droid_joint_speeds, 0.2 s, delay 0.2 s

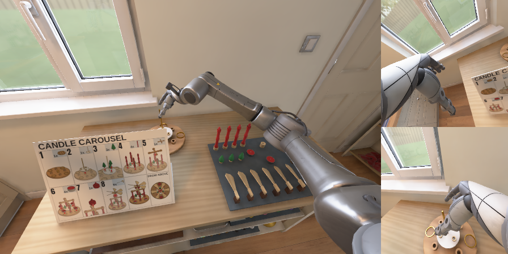R joints 61 35 -42 84 -126 53 -111, 736 34 997, 7 67 -74, 100 -6 4, 54, tips 11 2 135, 16 98 135, 6 47 80, -11 43 71. L joints 62 123 -37 130 100 -70 51, 455 482 1226, 0 -1 -100, -97 -26 0, 104, tips 9 10 133, 25 -112 135, 6 -113 135, -11 -113 131. Torso joints 682. Base. Camera 138 -12 1388, 74 -12 -66, -16 -99 0

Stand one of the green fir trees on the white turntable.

[0.06, 0.25, 0.08, 0.24, 0.17, 0.20, 0.03, 0.64, 0.006, 0.036, -0.002, 0.000, -0.031, 0.000, 0.000, 0.000, 0.000, 0.000, 0.000, 0.000, 0.00, 0.00, 0.01, 0.00, 0.00, -0.01, 0.00, 0.00, 0.000, 0.000, 0.000, 0.000, 0.000, 0.000, 0.000, 0.000, 0.000, 0.000, 0.000, 0.000, 0.000, 0.000, 0.000, 0.00]
